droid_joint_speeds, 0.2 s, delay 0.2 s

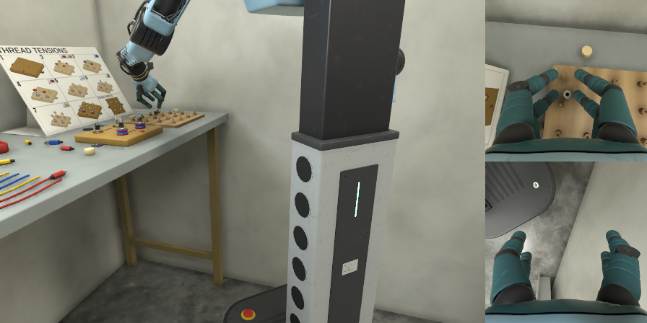R joints -11 5 -10 25 -52 -1 88, 134 -260 528, 22 -1 -98, 88 -42 20, 112, tips 19 -66 131, 19 66 131, -19 66 131, -19 -66 131. L joints 37 22 -17 49 58 -55 38, 656 266 899, 50 -40 -77, -63 -78 0, 23, tips 19 20 131, 19 -19 131, -19 -19 131, -19 19 131. Torso joints 830. Base. Camera -653 503 1076, 86 -40 -31, -42 -91 -1

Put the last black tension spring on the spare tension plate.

[0.00, 0.00, 0.00, 0.00, 0.00, 0.00, 0.00, 0.00, 0.000, 0.000, 0.000, 0.000, 0.000, 0.000, 0.000, 0.000, 0.000, 0.000, 0.000, 0.000, 0.02, -0.02, 0.01, -0.08, 0.02, 0.03, -0.07, 0.80, 0.000, 0.000, 0.000, 0.000, 0.000, 0.000, 0.000, 0.000, 0.000, 0.000, 0.000, 0.000, 0.000, 0.000, 0.000, 0.00]
